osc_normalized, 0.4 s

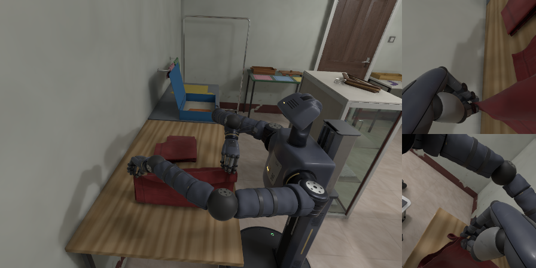R 311 36 1006, 2 25 -97, 9 96 25, 0, tips 14 38 124, 21 50 126, 2 49 126, -13 47 122, -28 49 109. L 744 3 938, 49 -6 -87, -34 90 -26, 0, tips 17 -39 125, 24 -52 126, 4 -49 125, -12 -47 122, -27 -49 109. Base. Camera 466 778 1607, -1 -87 -50, -100 -1 4

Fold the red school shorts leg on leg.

[-0.003, -0.036, -0.002, 0.014, 0.001, 0.000, 1.00, 0.000, 0.000, 0.000, 0.000, 0.000, 0.000, 0.000, 0.000, 0.000, 0.000, 0.000, 0.000, 0.000, 0.000, 0.000, 0.001, -0.025, -0.002, 0.000, 0.000, 0.000, 1.00, 0.000, 0.000, 0.000, 0.000, 0.000, 0.000, 0.000, 0.000, 0.000, 0.000, 0.000, 0.000, 0.000, 0.000, 0.000, 0.000, 0.000, 0.000]
